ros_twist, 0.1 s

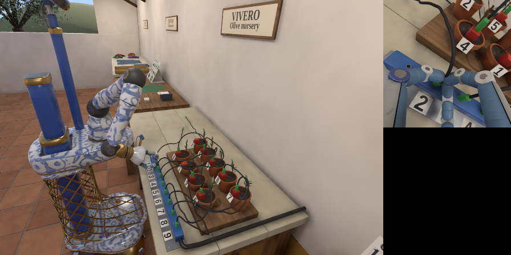R 283 -287 66, 85 3 -52, 3 -100 -1, 0, tips 0 -13 132, 1 1 131, -8 6 131. Base. Camera 43 -1114 680, 42 79 -45, 89 -45 3

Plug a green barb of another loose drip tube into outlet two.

twist: {linear: {x: -0.019, y: -0.005, z: 0.014}, angular: {x: 0.00, y: 0.00, z: 0.00}}
gripper: {position: 0.029}
thumb: {thumb_x: 0.000, thumb_y: -0.032, thumb_z: 0.007}
index: {index_x: 0.028, index_y: 0.017, index_z: -0.008}
middle: {middle_x: -0.013, middle_y: 0.007, middle_z: 0.001}
cmd_vel: {linear: {x: 0.000, y: 0.000}, angular: {z: 0.00}}
